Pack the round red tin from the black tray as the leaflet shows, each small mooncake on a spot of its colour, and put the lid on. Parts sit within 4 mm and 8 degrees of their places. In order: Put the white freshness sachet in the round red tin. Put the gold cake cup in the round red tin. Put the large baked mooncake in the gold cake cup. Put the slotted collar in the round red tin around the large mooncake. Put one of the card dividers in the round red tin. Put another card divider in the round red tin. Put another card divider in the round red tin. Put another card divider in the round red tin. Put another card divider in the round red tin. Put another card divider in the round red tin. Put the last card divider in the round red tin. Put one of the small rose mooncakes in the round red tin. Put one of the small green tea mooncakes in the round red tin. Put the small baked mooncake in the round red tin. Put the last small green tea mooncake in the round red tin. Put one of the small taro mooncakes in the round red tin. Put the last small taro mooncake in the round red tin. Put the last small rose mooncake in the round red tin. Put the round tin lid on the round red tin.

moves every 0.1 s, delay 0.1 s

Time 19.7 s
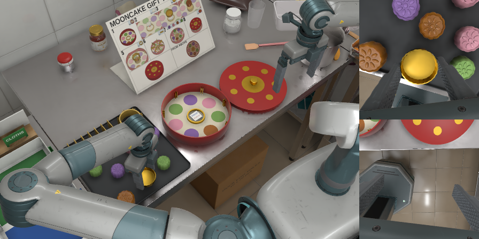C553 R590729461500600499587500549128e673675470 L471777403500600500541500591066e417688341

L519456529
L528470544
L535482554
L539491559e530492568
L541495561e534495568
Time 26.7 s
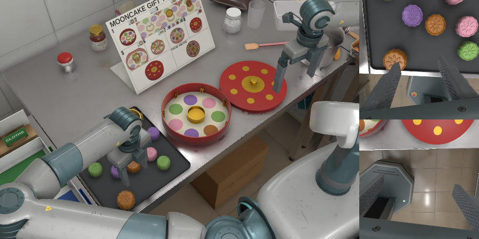C553 R590729461500600499587500549128e673675470 L462765396500600501565499576069e415681329

L480525468
L486529478499502500500
L492527488
L497522494
L500514498
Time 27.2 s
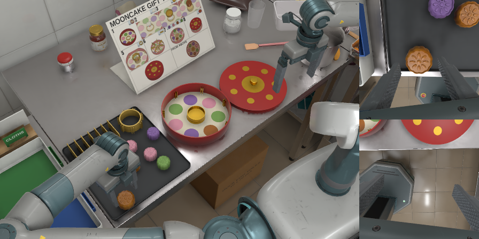C553 R590729461500600499587500549128e673675470 L455775385500600500567500574069e414688313

hold
L501502499
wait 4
L501499500
hold
hold
L501505500
L501511501
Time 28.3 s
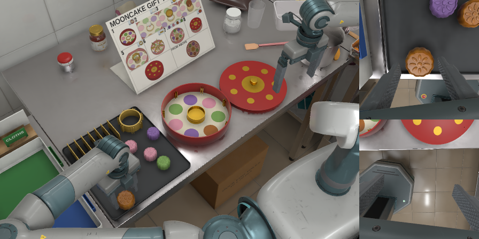C553 R590729461500600499587500549128e673675470 L455778385500600500567500574069e414690314

L501515500
L501514500
hold
L501504499
hold
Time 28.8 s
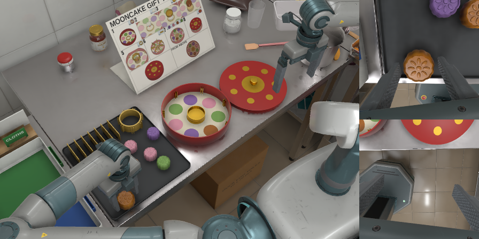C553 R590729461500600499587500549128e673675470 L456783385500600500567500574069e414692315

L501500499500500500480
hold
hold
L500499500
hold
L500499500500500501496
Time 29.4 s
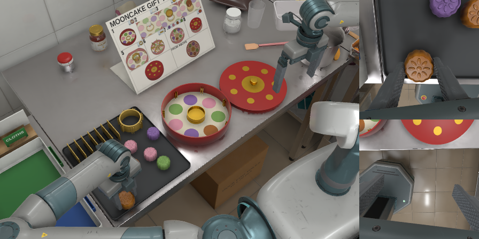C553 R590729461500600499587500549128e673675470 L456783385500600500567500574052e414692315

Le500498504
hold
hold
hold
hold
L501488499
